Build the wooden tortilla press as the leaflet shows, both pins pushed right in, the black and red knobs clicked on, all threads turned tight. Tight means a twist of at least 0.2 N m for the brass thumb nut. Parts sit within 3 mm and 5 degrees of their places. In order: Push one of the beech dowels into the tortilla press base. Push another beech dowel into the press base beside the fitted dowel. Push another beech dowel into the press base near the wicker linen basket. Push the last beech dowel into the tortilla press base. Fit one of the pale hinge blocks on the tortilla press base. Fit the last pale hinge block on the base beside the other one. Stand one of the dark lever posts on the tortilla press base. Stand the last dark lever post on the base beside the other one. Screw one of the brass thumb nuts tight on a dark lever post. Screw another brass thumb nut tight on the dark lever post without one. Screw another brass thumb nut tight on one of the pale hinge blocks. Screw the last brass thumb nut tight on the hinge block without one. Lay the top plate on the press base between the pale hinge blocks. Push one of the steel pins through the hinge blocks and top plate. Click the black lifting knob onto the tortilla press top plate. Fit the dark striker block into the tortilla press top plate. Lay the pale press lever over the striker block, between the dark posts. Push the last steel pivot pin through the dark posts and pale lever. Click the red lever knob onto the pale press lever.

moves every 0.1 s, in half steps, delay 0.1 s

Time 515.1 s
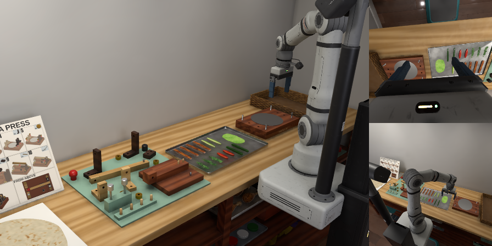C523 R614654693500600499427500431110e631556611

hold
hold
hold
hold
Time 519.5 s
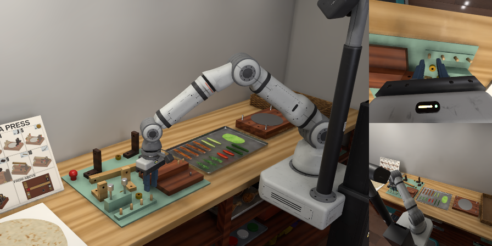C523 R478707571500600500442500418030e554596587

hold
R502508502
R502518504
R502530504
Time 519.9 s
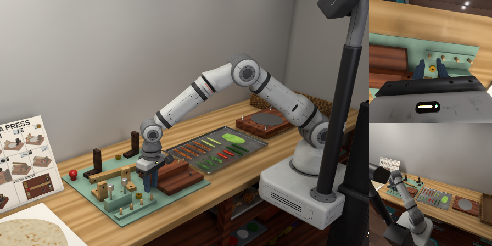C523 R479708571500600500443500418030e553596587

R502536504500502500500
R502536502
R502530500
R502516500
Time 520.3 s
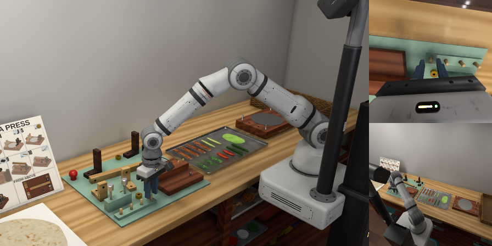C523 R479715571500600500442500418030e551599587

hold
hold
R500500500500500500470
hold
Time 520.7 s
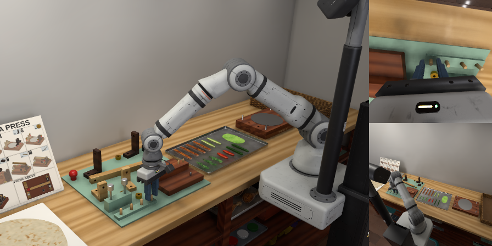C523 R479717571500600500442500418030e550600587

hold
hold
hold
hold
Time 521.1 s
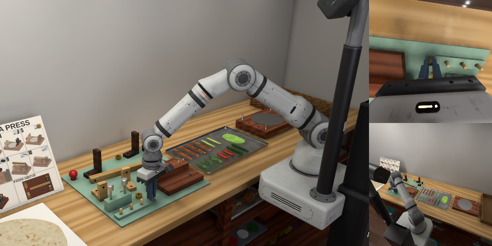C523 R479717571500600500442500418009e550600587

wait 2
R500478500
R502454502
R511434513
R524430531
